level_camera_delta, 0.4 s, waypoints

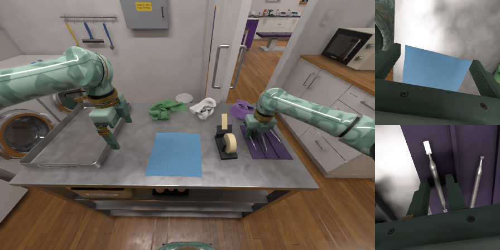R 303 462 383, -1 100 0, 100 1 0, 26. L -223 320 287, 0 100 -1, -1 1 100, 110. Base. Head 0 45. Camera 478, 0 71 71, 100 0 0

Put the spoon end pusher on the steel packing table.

R500500499500500500496 L500500499 B500500500 E500500
